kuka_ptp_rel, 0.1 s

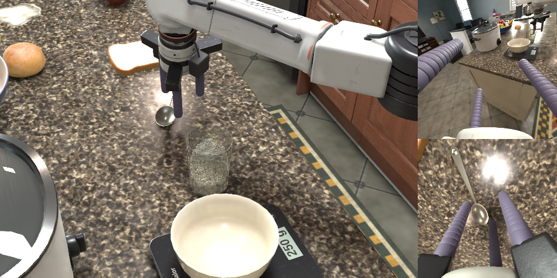R joints 89 28 -88 31 110 -99 61, 594 -787 39, -9 -19 -98, -100 0 9, 60. L joints 101 61 75 127 -2 12 88, 608 32 229, 57 -81 -12, -82 -57 0, 116. Torso joints 733. Camera 902 75 735, -29 -69 -66, -92 38 1

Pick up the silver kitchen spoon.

R: PTP_REL {A1 -0.04, A2 0.19, A3 -0.03, A4 -0.52, A5 -0.14, A6 -0.17, A7 0.20}
